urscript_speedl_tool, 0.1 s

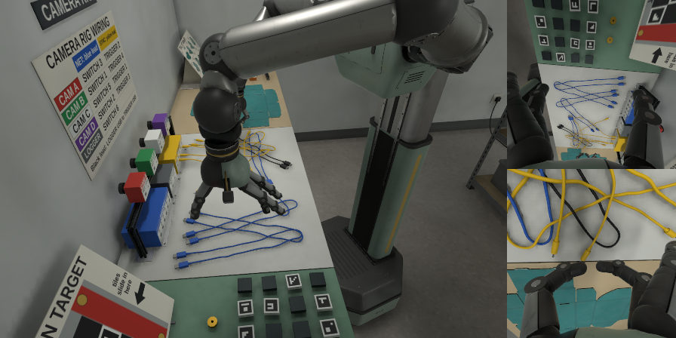R -127 728 1278, -15 99 6, -97 -14 -21, 12, tips 0 -16 129, 23 102 129, 0 14 130, -23 102 129. L -72 457 442, -1 100 0, -100 -1 -6, 126, tips 0 76 145, 23 -102 129, 0 -74 147, -23 -102 129. Base. Camera 791, -3 62 78, 100 5 0

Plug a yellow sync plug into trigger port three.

speedl(in_tool([0.019, 0.115, -0.024, -0.03, 0.04, -0.54]), a=5) # right
rq_move(237) # right
set_thumb([0.000, 0.000, 0.000]) # right
set_index([0.000, 0.000, 0.000]) # right
set_middle([0.000, 0.000, 0.000]) # right
set_ring([0.000, 0.000, 0.000]) # right
speedl(in_tool([0.000, 0.000, 0.000, 0.00, 0.00, 0.00]), a=5) # left
rq_move(0) # left
set_thumb([0.000, 0.000, 0.000]) # left
set_index([0.000, 0.000, 0.000]) # left
set_middle([0.000, 0.000, 0.000]) # left
set_ring([0.000, 0.000, 0.000]) # left
set_base([0.000, 0.000, 0.00])
